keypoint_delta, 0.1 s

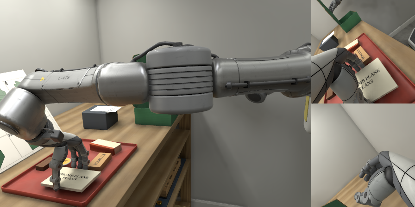R 15 188 1411, -80 27 -53, -55 0 83, 37, tips 14 25 134, 25 77 135, 6 78 135, -11 78 131. L -233 346 597, 0 100 2, -33 2 -94, 84, tips 10 1 133, 25 -99 135, 7 -100 135, -11 -97 131. Base. Camera 1226, -1 26 97, 100 4 0

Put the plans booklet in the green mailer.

R500500500498500504503500496t500500500i500500500m500500500r500499500 L500498500504499514494500486t501490501i500504501m500503500r500500500 B500500500
